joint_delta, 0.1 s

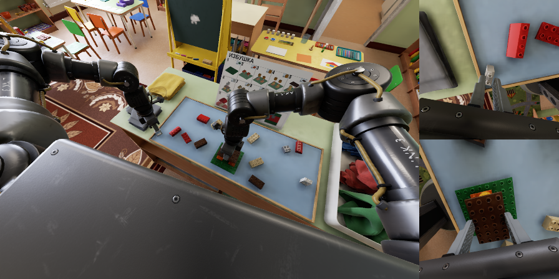R joints 88 -7 -111 100 -70 -6 -64, 409 27 81, 0 0 -100, 99 -17 0, 57. L joints 93 61 -120 114 -64 -10 105, 423 418 76, 0 0 -100, -58 -82 0, 15. Torso joints 729. Base. Camera 129 22 669, 46 16 -87, 33 -95 0

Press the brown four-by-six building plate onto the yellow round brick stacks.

R499501499500502499494512 L485497499489513492491500 B500500500
